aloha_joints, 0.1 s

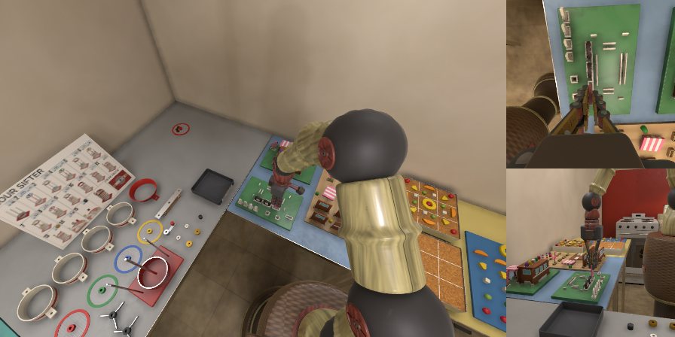R joints -22 15 34 102 0 29 -53, 490 190 92, 0 0 -100, 97 -25 0, 6. Torso joints 273. Base. Camera 49 210 934, 57 12 -81, 21 -98 0
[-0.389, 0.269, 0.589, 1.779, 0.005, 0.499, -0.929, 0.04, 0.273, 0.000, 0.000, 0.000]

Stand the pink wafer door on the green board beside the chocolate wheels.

[-0.390, 0.276, 0.592, 1.776, -0.002, 0.493, -0.921, 0.05, 0.273, 0.000, 0.000, 0.000]
